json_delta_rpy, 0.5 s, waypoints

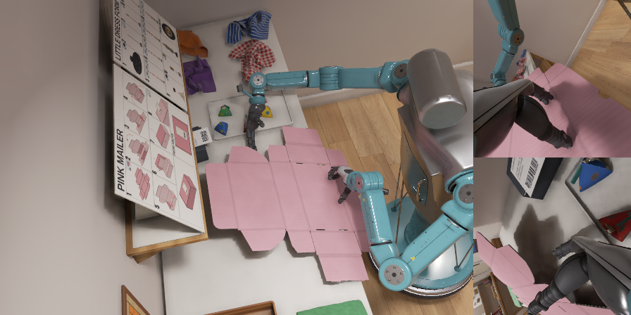R 645 -264 876, -5 99 11, 41 12 -90, 96, tips 15 -12 123, 21 106 124, 4 106 125. L 409 -32 788, 37 -2 -93, 1 100 -1, 82, tips 14 0 126, 21 -99 126, 4 -96 125. Base. Camera 733 795 2213, 0 -59 -80, -98 16 -12

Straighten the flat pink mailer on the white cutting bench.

{"right": {"position": {"x": 0.1, "y": 63.1, "z": -6.9}, "rotation": {"roll": 4.4, "pitch": 0.2, "yaw": 0.0}, "thumb": {"thumb_x": -0.1, "thumb_y": 0.2, "thumb_z": 0.1}, "index": {"index_x": 0.0, "index_y": -0.4, "index_z": 0.2}, "middle": {"middle_x": -0.1, "middle_y": 0.1, "middle_z": -0.2}}, "left": {"position": {"x": 2.5, "y": 2.1, "z": -5.5}, "rotation": {"roll": 0.2, "pitch": 0.4, "yaw": 0.2}, "grip": 0.83, "thumb": {"thumb_x": 1.0, "thumb_y": -1.9, "thumb_z": 0.1}, "index": {"index_x": 0.1, "index_y": 1.4, "index_z": 0.6}, "middle": {"middle_x": 1.0, "middle_y": 0.1, "middle_z": 0.0}}}
